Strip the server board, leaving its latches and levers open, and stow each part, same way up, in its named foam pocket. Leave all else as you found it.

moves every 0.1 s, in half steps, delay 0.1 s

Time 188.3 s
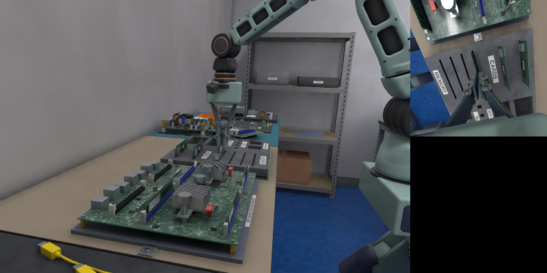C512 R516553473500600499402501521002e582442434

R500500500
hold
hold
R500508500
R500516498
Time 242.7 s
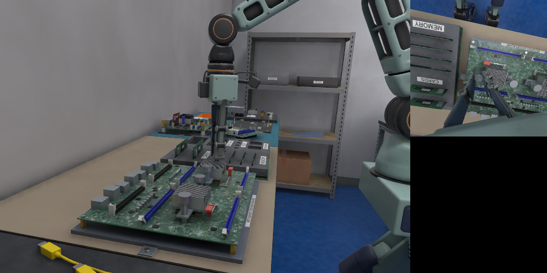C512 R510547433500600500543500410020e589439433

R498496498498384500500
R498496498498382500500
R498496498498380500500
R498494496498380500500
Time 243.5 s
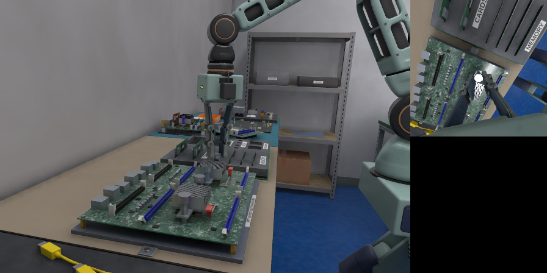C512 R510547433500600500586500551020e589440439

R500492496498380500500
R500490496498382500500
R500490496498390500500
R500490498498432500500
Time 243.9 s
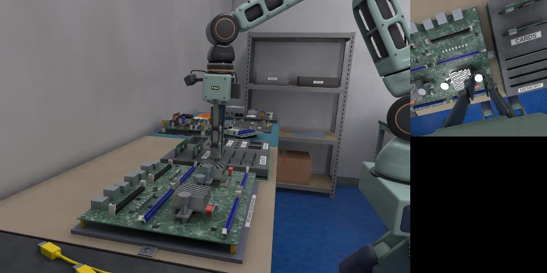C512 R510547433500600500513499599020e589441444

R500490498498476500500
hold
hold
R502494498498500500510
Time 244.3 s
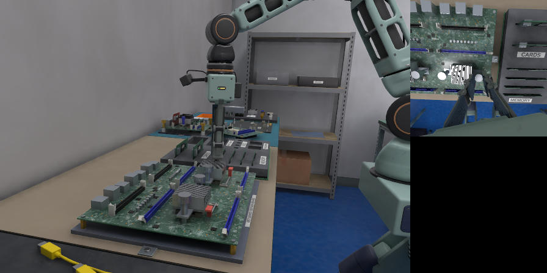C512 R510547433501600500493500600020e589441446

R502498498498508500500
R502500498500550500500
R500504500500594500500
R502502500500612500500
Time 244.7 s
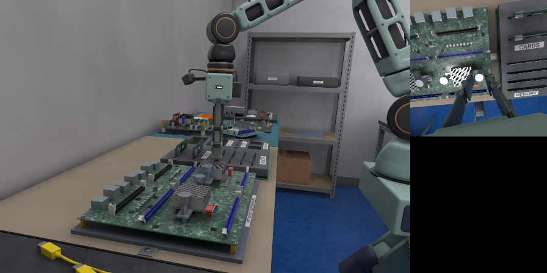C512 R510547433500600500529500596031e589440443

R502502502500614498500
R500502500500616498500
R500500500500616500500
R500500500500616500500
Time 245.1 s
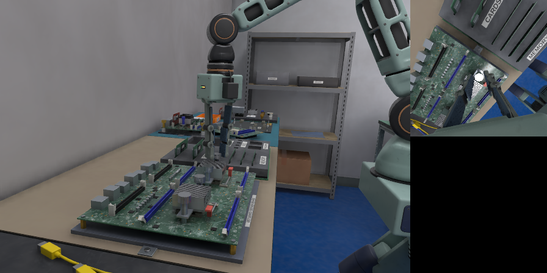C512 R510547433500600500592500539031e589440439

R500500502500616498500
R500500502500616498500
R500500500500616500500
R500500500502616500500
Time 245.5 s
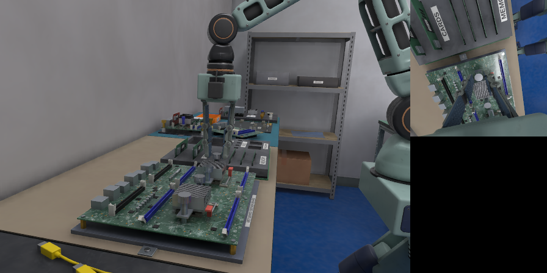C512 R510547433500600500593500464031e589439436

R500500500500616498500
R500500500500616500500
R500500500500616500500
R500500500500616500500
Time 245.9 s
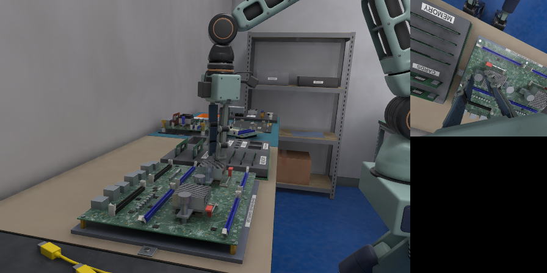C512 R510547433500600500532500405031e589439433

R500500500500616500500
R500500500500616500500
R500500500500618498500
R500500500500616498500e498500494
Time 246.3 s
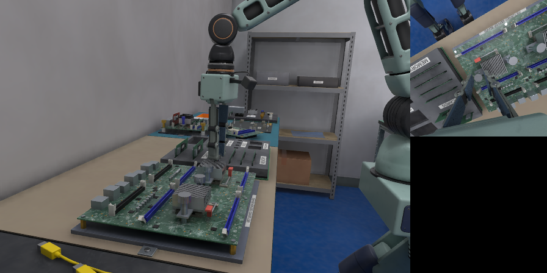C512 R510547433500600500447500415031e589439429

R500500500502614500500
R500498500502614500500
R500498500500616500500
R500500500500618500500
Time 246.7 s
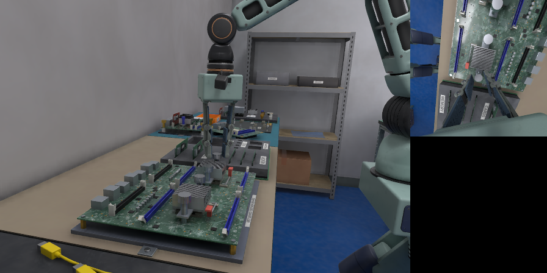C512 R510547433500600500400500496031e588439427

R500500500500618500500
R500500500500614500500
R500500500500616500500
R500500500500618500500
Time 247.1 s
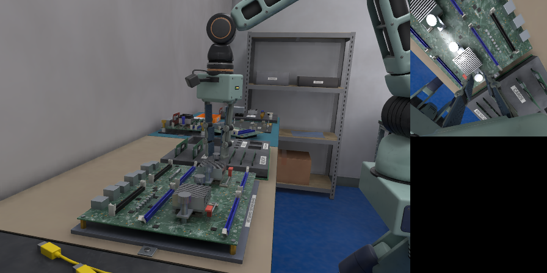C512 R510547433500600499434501575031e588439423

R500500500502610500482
R500500500502580500500
R500500500500538500500
R500500500500472500500
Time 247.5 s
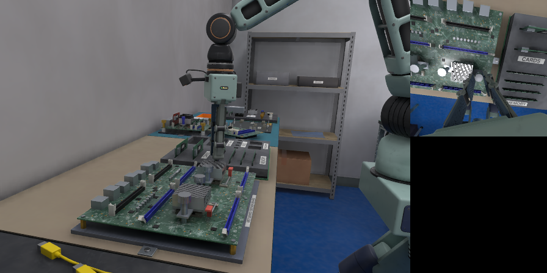C512 R510547433500600500487500599021e588439421

R502500500500412500500
R500500500500384500500
R500500500500382500491
R500500500500382500500
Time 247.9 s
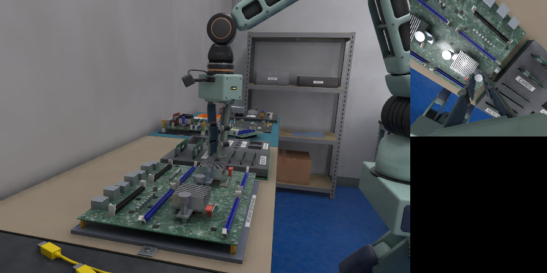C512 R510547433500600500430500571020e588439423

R500500500498382500500
R500500500498380500500
R500500500500380500500
R500500500500382500500
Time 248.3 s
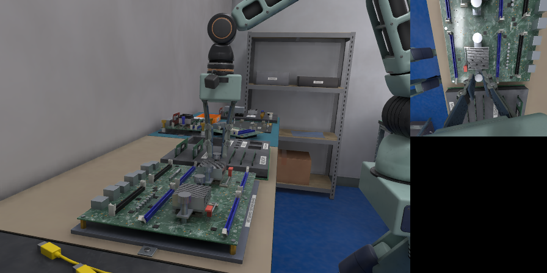C512 R510547433500600500401500489020e588439426

R500500500500382500500
R500500500500382500500
R500500500500382500500
R500500500500380500500
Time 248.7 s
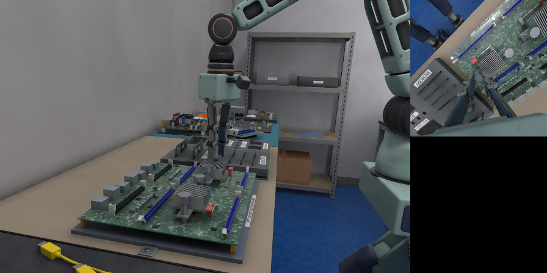C512 R510547433500600500446500416020e589439429

R498500500500382500500
R498500500500382500500
R498498498498380500500
R500498498498380502500
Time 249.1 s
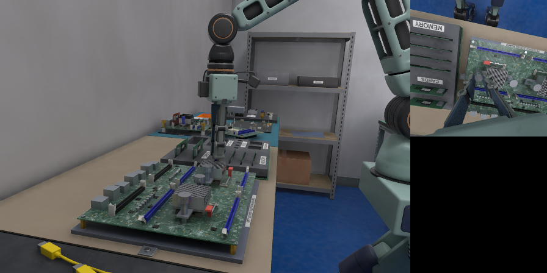C512 R510546433501600500542500409020e588439433

R500498498498380502500
R500498498500382502500
R498498498500384500500
R500498498498382500500
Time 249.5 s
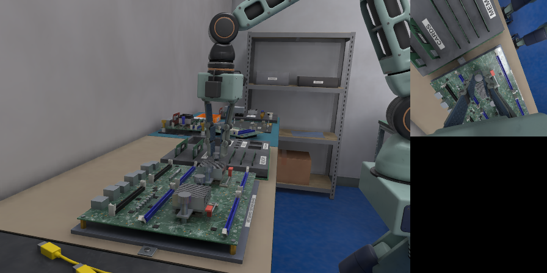C512 R510546433500600500597500476020e589439436

R500498498498382500500
R500498498500382502500
R500498498500382502500
R500498498498380500500e499506528
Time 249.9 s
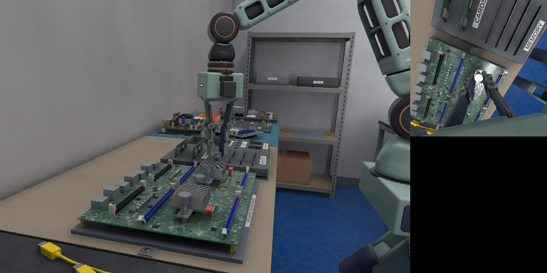C512 R510546433500600501586500552020e589439439

R500498498498382500500
R500498498498380500500
R500498498500388500500
R500498498498430500500
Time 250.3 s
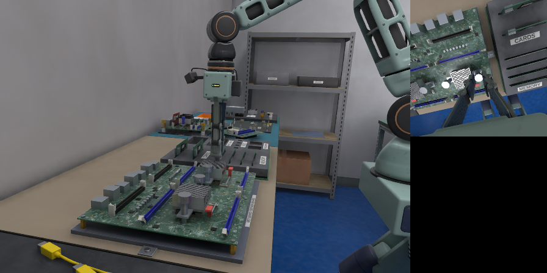C512 R510545433500600501504499600020e589441445

hold
hold
R500500498500500500500
R500498498
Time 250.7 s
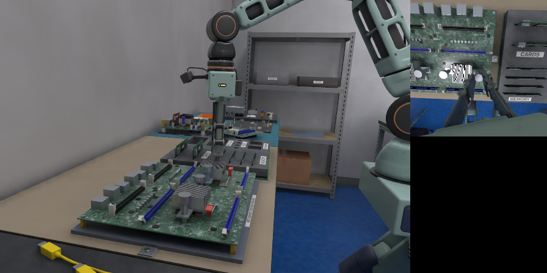C512 R510545433500600500493500600020e589441446

R500488498e504500506
R500474502500502500500e510498506
R505460518500512500500e520492499
R512454539500522500500
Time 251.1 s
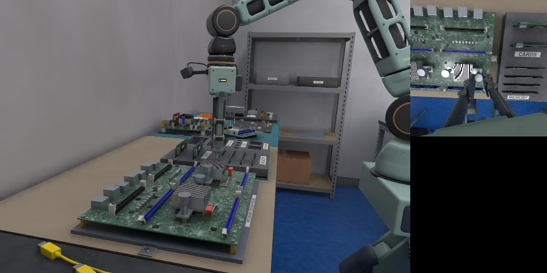C512 R510540434500600500496500600020e592440446

R519462569500536500500
R524478593500550498500
R527490607500558498500
R529496609500558500500
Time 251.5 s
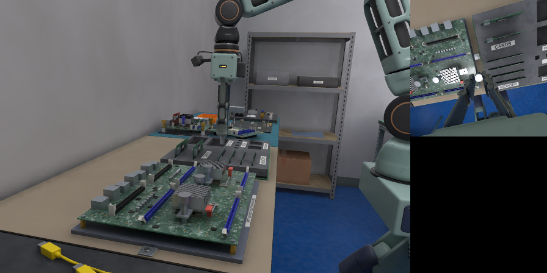C512 R514535449500600499525500597020e597438446

R529500607500558500500
R529500607502558498500
R529500607502558498500
R529500607502558500500
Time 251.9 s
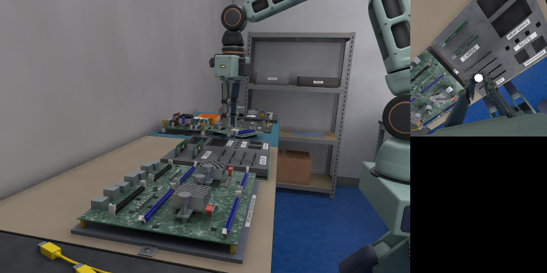C512 R522534476500600499568500573020e601438450

R529502607502558500500
R527500607502558500500
R527500609502558500500
R529500607502558500500
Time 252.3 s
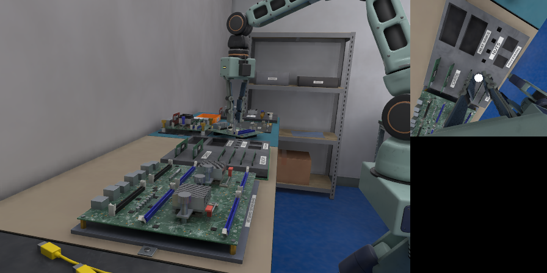C512 R527534496500600499591500542020e601440455

R529502607502558498500
R529504607500558500500
R527516601500554500500
R524530587502546500500
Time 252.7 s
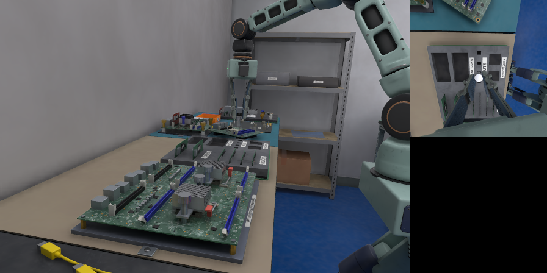C512 R533535520500600499600500499020e598444464

R515546557502530500500
R505556530502516500500
R502550510502506500500
R500536500
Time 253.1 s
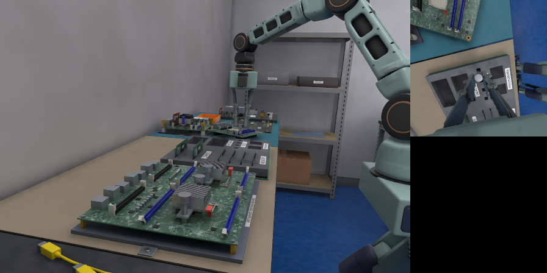C512 R536545531500600499598500479020e596450472

R500516498
hold
hold
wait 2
R500506500
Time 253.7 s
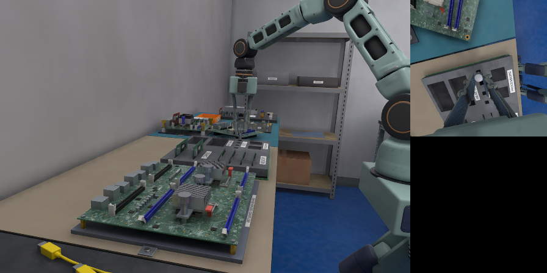C512 R536549531500600500598500479020e595451473

R500514502
R500520502
R500520500
R500520500
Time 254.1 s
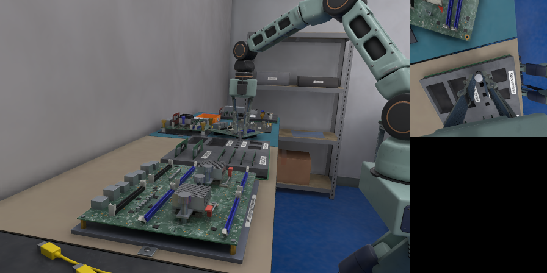C512 R536551531500600500598500479020e595451473

R500516500
R500510500
hold
hold
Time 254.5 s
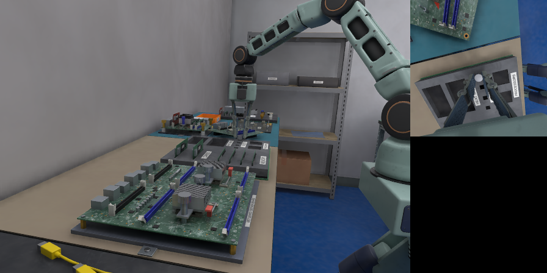C512 R536555531500600500598500479020e594452474

hold
R500500500500500500512
hold
hold
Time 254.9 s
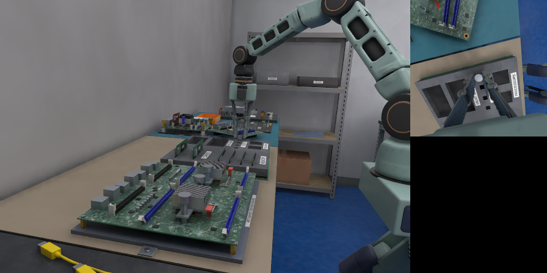C512 R536555531500600500598500479026e594452474

hold
hold
hold
R500488500
R500472500
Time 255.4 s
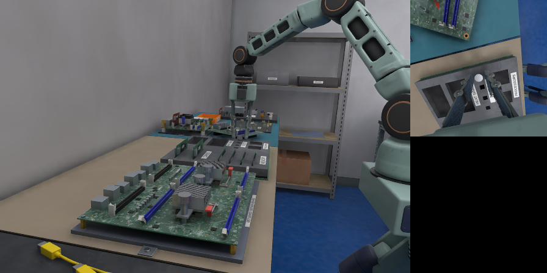C512 R536555531500600500598500479033e594452474

R500452498500502500500
R498438494500508500500
R493440474500526500500
R488454451500546500503
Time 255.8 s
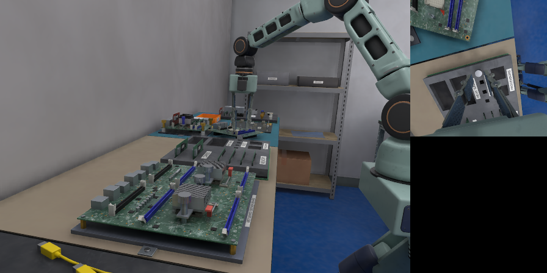C512 R536543530500600500596500474033e596448470

R481470427500570500500
R476484409500588500500
R473494401500598498500
R473498399498600498500
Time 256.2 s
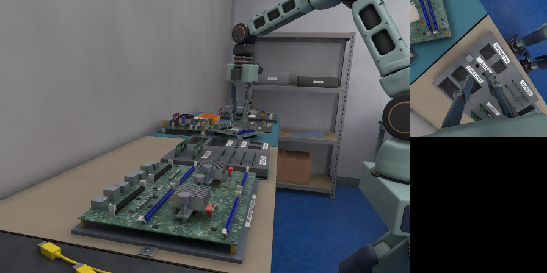C512 R531538513500600501568501427035e595442457

R473500397498602500500
R473500397500602500500
R473500399500602500500
R473500399498602500500
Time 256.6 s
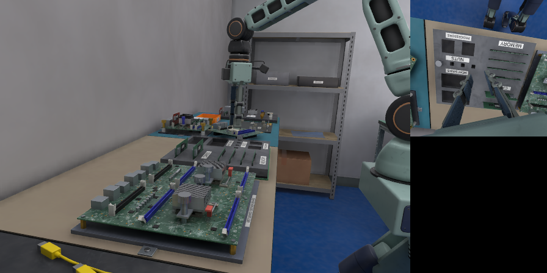C512 R526538493500600501508501400035e595439448

R473500399498600500500
R471500397498602500500
R471500397500602500500
R473500397500604500500
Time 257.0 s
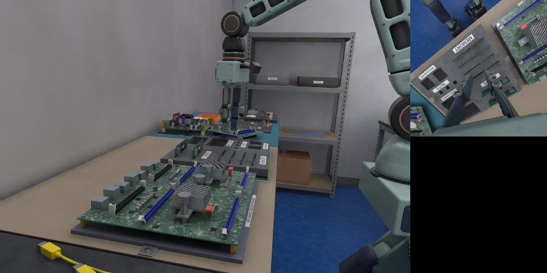C512 R520538471500600501437501422035e595437439

R473500399498602502500
R473500399498600502500
R473500399498602500500e489502480
R473500399498602500500
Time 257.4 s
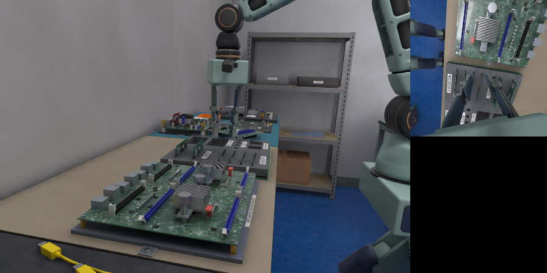C512 R514538446500600501400500497035e594437431

R473500397500602500500
R473500397500600500500
R473506403498598500500
R476514409498594502500
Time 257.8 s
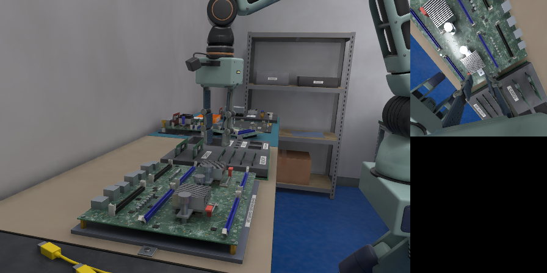C512 R509538426501600501419500559035e590438426

R483528429500572502500
R488536451500550500500
R493536476498526500500
R498530492498508502500
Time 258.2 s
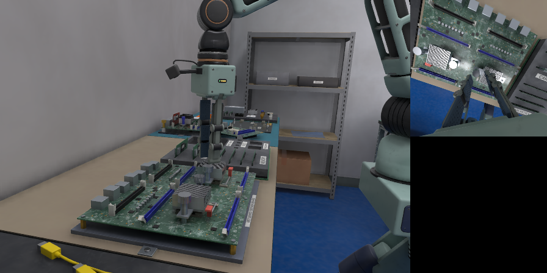C512 R504543410501600501463500593035e584441420

R500516498
R500504500500500500500
hold
hold
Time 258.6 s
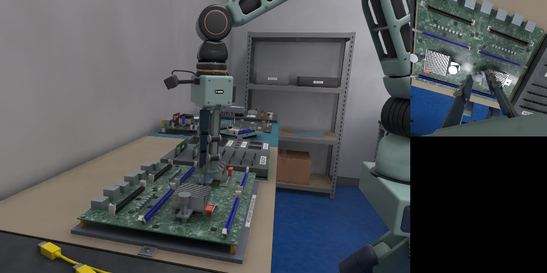C512 R504547409500600500467500594036e583441419

R500500500500506500478
R500500500500508500500
R500500500500488500500
R500500500500460500500
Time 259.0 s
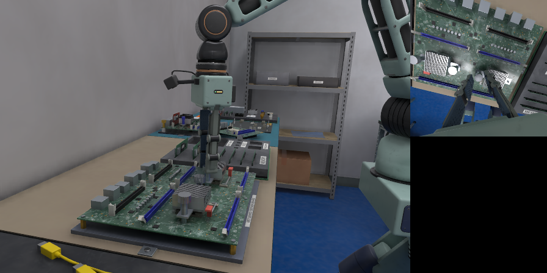C512 R504547409500600500470500595027e583441419

R500500500500426500500
R500500500500400500500
R500500500500386500491
R500500500498384500500
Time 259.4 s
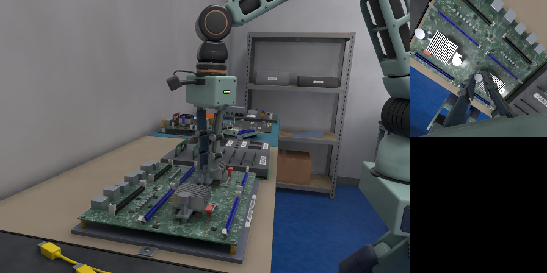C512 R504547409500600500427500569020e583441421

R500500500498386500500
R500498500498384500500
R500498500500384500500e495502524
R500498500500386500500
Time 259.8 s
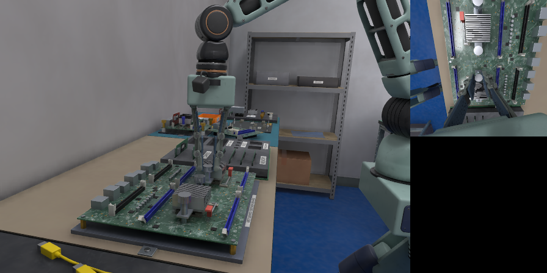C512 R504547409500600500403500477020e582442426

R500498500500386500500
R500498500500386500500
R500498500500384500500
R500498500500384498500
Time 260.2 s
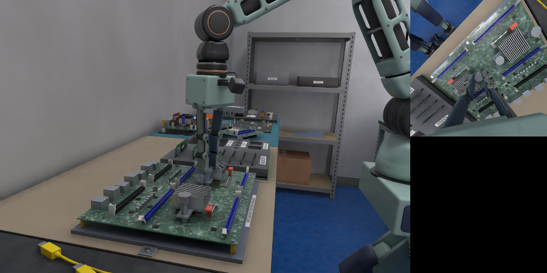C512 R504547409500600501454500411020e581442430

R500498498500384500500
R500498498500386500500
R500498498500386500500
R500498498500386500500e493508528
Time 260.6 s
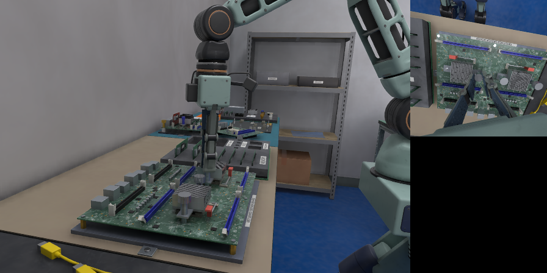C512 R504547409500600500538500408020e580443434

R500498498500384500500
R500498498498384500500
R500498498498384500500
R500498498498384500500
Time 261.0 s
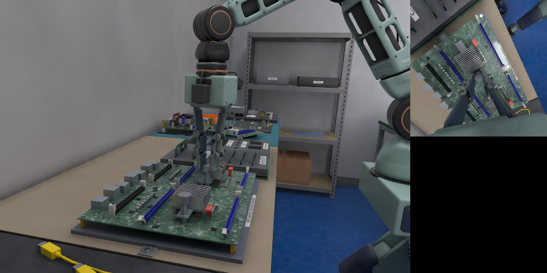C512 R504547409500600501591500459020e579444439

R500498498498386500500
R500498498498386500500
R500498498498384500500e488518541
R500498498498386500500
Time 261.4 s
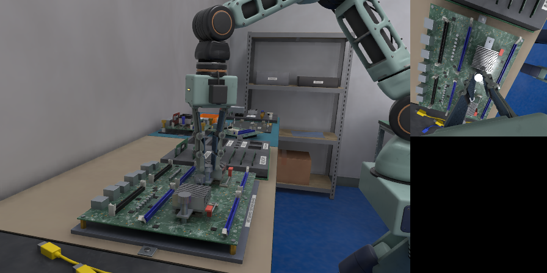C512 R504547410500600501585500553020e577448448

R500498498498384500500
R500498498498384500500
R500498498498386500500
R500498498498392500500
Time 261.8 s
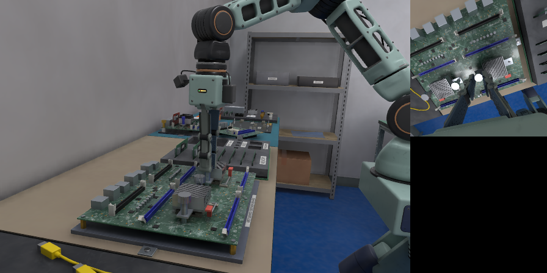C512 R504547410500600501525499597020e575452454

R500498498498432500500
hold
hold
R500498498498500500500
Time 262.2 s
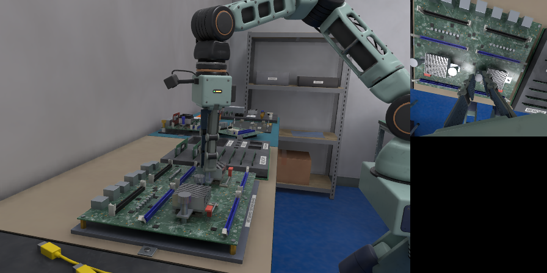C512 R504547410500600501474499596020e573455459

hold
R500498498498502500511
hold
hold
hold
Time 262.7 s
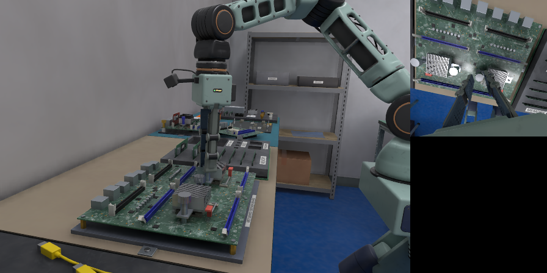C512 R504547409500600500474500596032e573455459

R500500500500508500500
R502500500500548500500
R502500500500592500500e511480475
R500500500500614498500
